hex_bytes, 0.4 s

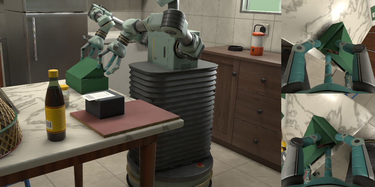R -283 339 1795, -42 83 -37, 66 56 50, 44, tips 0 -30 147, 26 15 146, -26 15 147. L -168 338 1601, -53 82 -19, -75 -57 -34, 44, tips 0 30 147, 26 -15 147, -26 -15 147. Base. Camera 453, 1 27 96, 100 -2 0

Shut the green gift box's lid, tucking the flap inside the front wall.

80981A81A8428157EEAFB8008008008008008008008008008087E78167CF80F7F1B288008008008008008008088067F3800800800
